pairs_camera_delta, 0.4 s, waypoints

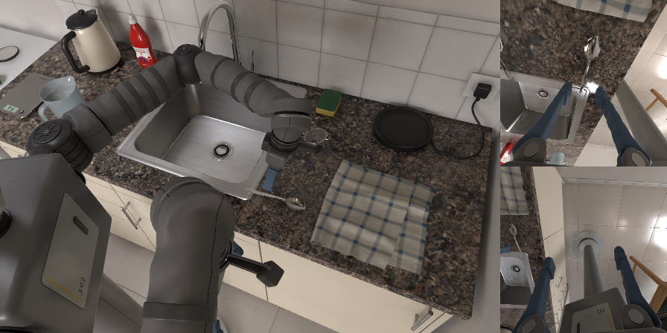R -45 206 618, 8 59 80, -22 80 -57, 124. L 60 24 976, -11 52 84, -37 77 -52, 50. Camera 1824, -8 -59 -80

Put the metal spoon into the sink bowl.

R: rotation rx=+0.1 ry=+0.0 rz=+0.0 | L: position x=+18 y=+66 z=+71 rotation rx=+1.0 ry=-1.2 rz=+3.4
